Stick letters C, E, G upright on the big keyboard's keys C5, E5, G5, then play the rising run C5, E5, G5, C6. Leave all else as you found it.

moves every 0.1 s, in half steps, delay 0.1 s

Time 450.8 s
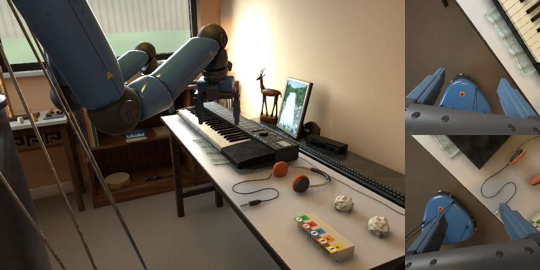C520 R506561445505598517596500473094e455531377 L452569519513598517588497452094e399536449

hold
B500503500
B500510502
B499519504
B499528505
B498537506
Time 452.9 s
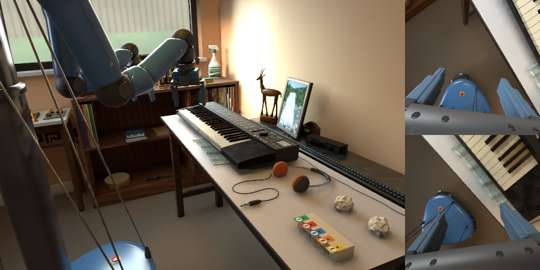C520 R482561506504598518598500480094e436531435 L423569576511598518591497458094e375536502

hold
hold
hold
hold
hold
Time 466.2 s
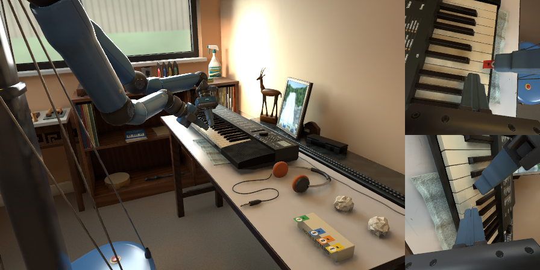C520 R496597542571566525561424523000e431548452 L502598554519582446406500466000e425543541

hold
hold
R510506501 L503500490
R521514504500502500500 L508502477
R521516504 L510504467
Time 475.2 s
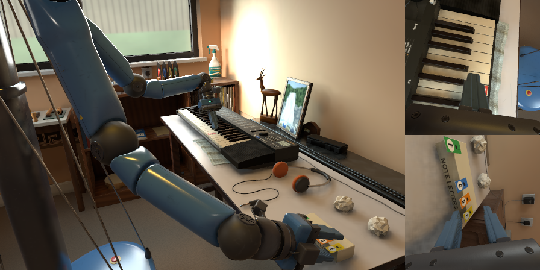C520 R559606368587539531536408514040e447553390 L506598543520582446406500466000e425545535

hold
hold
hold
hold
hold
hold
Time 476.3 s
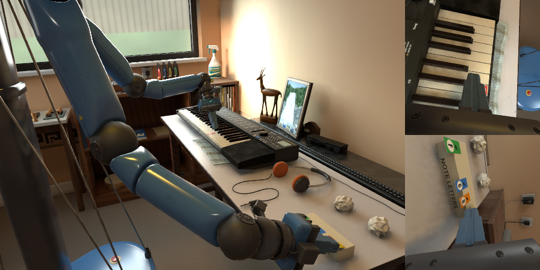C520 R559606368587539531536408514000e447553390 L506598543520582446406500466000e425545535

R492478497
R490476497
R492478497
R494486499
hold
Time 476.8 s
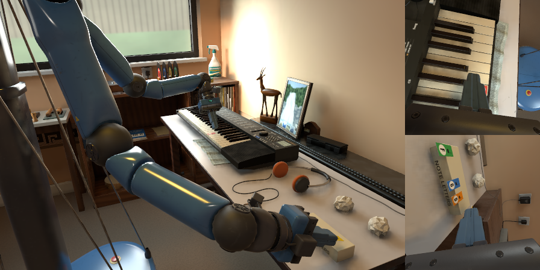C520 R557601367587539531536408514000e444554392 L506597543520582446406500466000e425545535

hold
hold
R494492521500500502500
R485482544499500506500
R477476565497500508500
R471474580495500511500
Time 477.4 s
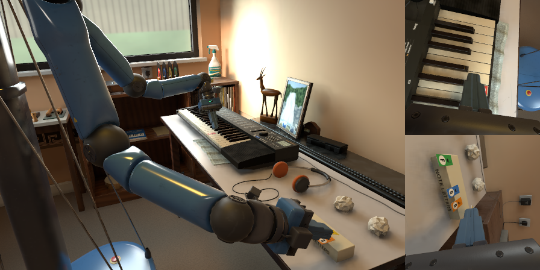C520 R556599372586541531539409514000e440556395 L506598543520582446406500466000e425545535

R468476590495500513500
R466478592495500513500
R466480594495500513500
R466482594495500513500
R466486596495498513500
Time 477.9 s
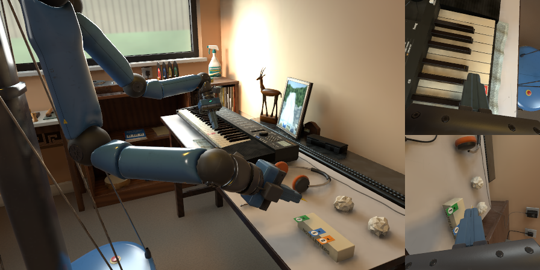C520 R547593396580552528549415518000e425560407 L506598543520582446406500466000e425545535

R464490597497498512500
R464492597497500512500
R464492597497500512500
R464494597497500510500
R466496596497500508500
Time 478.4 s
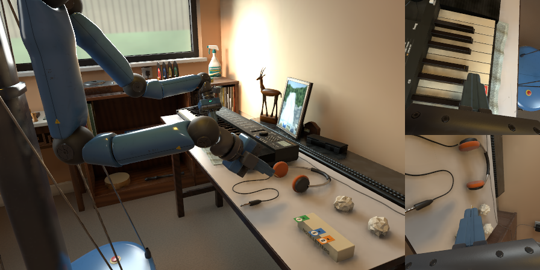C520 R538590420574562526558421521000e415560410 L506598543520582446406500466000e425545535

R466496596497498508500
R464496597499498508500
R465498599499500506500
R467498598499500506500
R467496598
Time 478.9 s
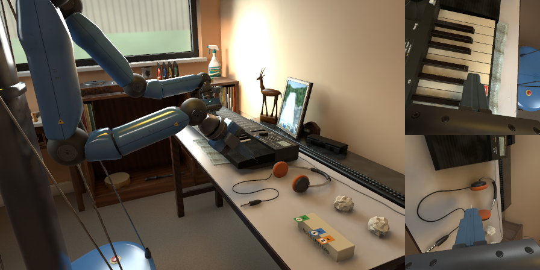C520 R528589449569569524565427524000e413560408 L506598543520582446406500466000e425545535

R466498596
R466500596500498502500
R467500598
R467500598
R467504598502500498500
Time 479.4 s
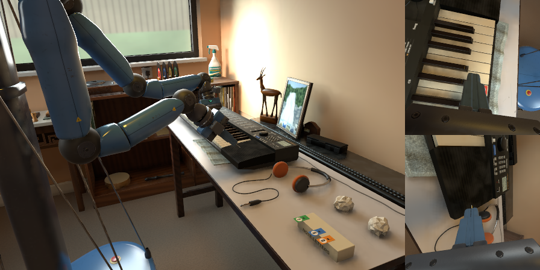C520 R519588476567570524566429525000e420560411 L506597543520582446406500466000e425545535

R467506598
R467506598502498498500
R468508596504498496500
R468512596
R466516596502500498500
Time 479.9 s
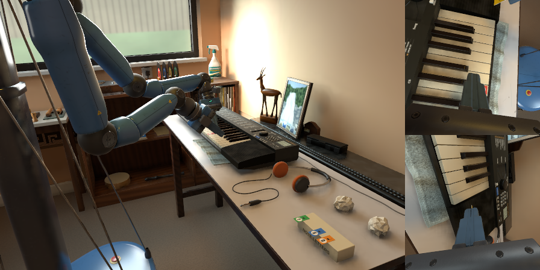C520 R510590503569568524564427524000e426559422 L506598543520582446406500466000e425545535

R468518594502500496500
R469520586502498496500
R474520575502498498500
R480516555
R488510536
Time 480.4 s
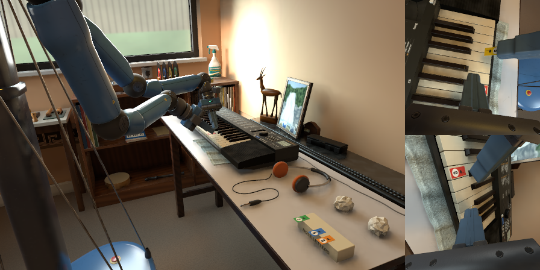C520 R501596527571566525561425523000e430554438 L506598543520582446406500466000e425545535

R494504517
hold
hold
hold
R510506503 L503500490
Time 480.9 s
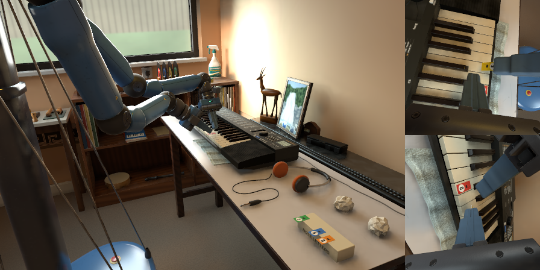C520 R500597532571566526561425523000e430553442 L506598543520582446406500466000e425545535

R519512506 L508500479
R519514506 L513504468
R513516505 L514508462
R506514501 L512514464
R502510502 L509518471
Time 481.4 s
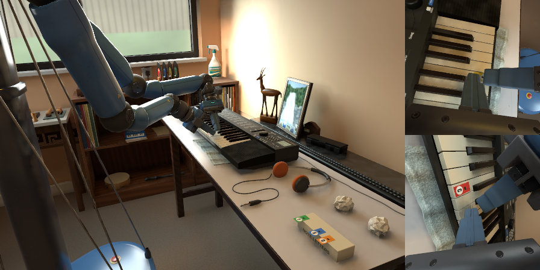C520 R504600533571566526561425523000e432552445 L508598537520582446406500466000e425545533

L506518483
R500502500500500500510 L502516496
R500502500500500500507 L500512500
R500500500 L500508500
hold
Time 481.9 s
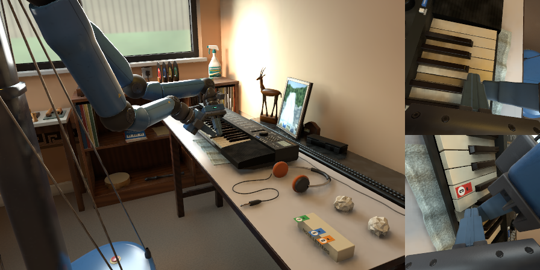C520 R504602533571565526561424523003e432551445 L510603533520582446406500466000e426545531

L500506500
hold
R498500500
R494500497 L500508500
R489502495 L500510500
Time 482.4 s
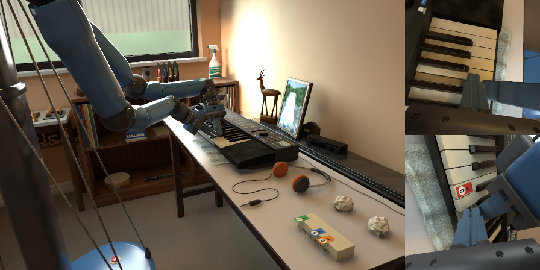C520 R504602533571566526561425523004e432551445 L510603533520582446406500466000e426545531

R490504497 L498510500
R492508497 L500510500
R494510497 L500510500
R492510497 L500506500
R489508495 L500506500
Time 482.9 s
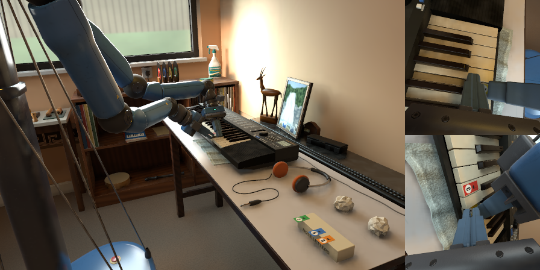C520 R501603532571565526561424523004e431552444 L510604533520582446406500466000e426545531

R487504493
R483500494 L500510500
R481494494500500500536
R483490494 L500512500
R485488496 L500508500
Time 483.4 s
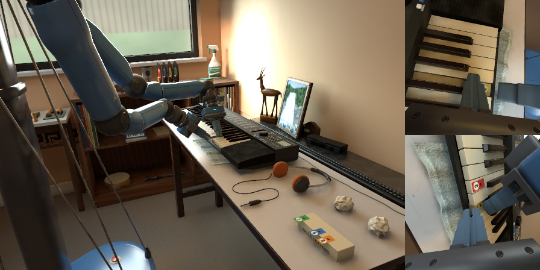C520 R497604531571565526561424523004e429553441 L510604533520582446406501466000e426545532

R492486497 L500496500
R496488498 L500480500
R496490500 L500468500
R496492500 L500466500
L500478500
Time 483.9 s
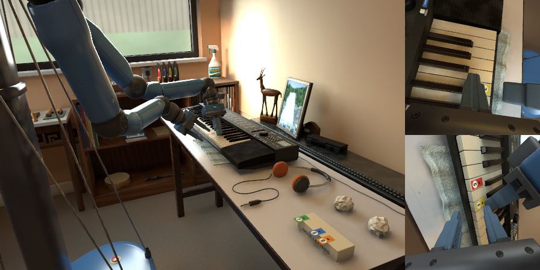C520 R494600530571566526561425523040e428554439 L510601533520582446406500466000e426546531

L500492500
hold
hold
hold
R506490479 L500496498
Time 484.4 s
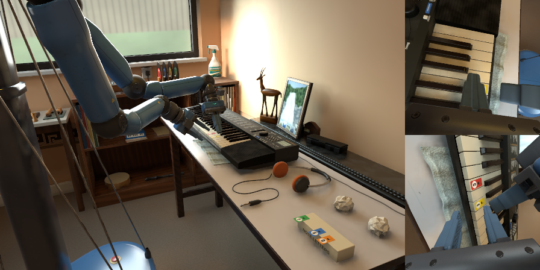C520 R494600530571566526561424523040e428554439 L510598533520582446406500466000e426545531

R513480456 L500494496
R521476433498502502500 L500494496
R527472417498502504500
R528474408498500504500
R530476406498500504500
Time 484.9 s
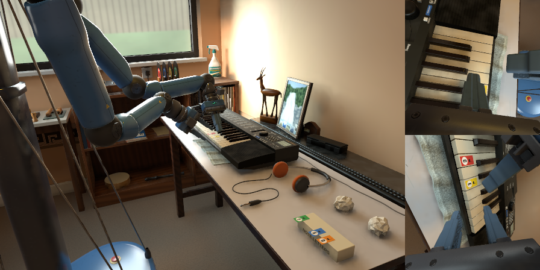C520 R498595517570567525563426523040e426558428 L510597532520582446406500466000e425546531

R530480404
R530484404498500502500
R529488402498500502500
R531490402498502502500
R531494402498502502500
